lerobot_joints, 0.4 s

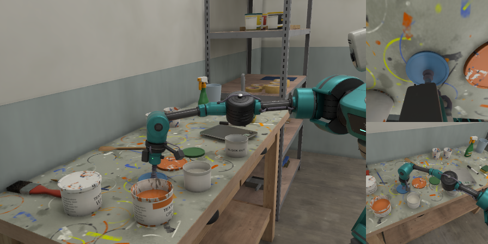R joints 115 28 -113 19 -68 75 -153, 638 -330 9, 13 -2 -99, -61 -79 -7, 0. Torso joints 404. Camera 838 602 468, -30 -91 -28, -95 32 -3
{"j1.pos": 114.9, "j2.pos": 27.8, "j3.pos": -112.8, "j4.pos": 18.7, "j5.pos": -68.1, "j6.pos": 75.0, "j7.pos": -152.7, "grip.pos": 0, "t1.pos": 404.4}

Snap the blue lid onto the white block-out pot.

{"j1.pos": 116.4, "j2.pos": 28.9, "j3.pos": -112.9, "j4.pos": 21.2, "j5.pos": -68.8, "j6.pos": 75.6, "j7.pos": -151.5, "grip.pos": 0, "t1.pos": 404.0}
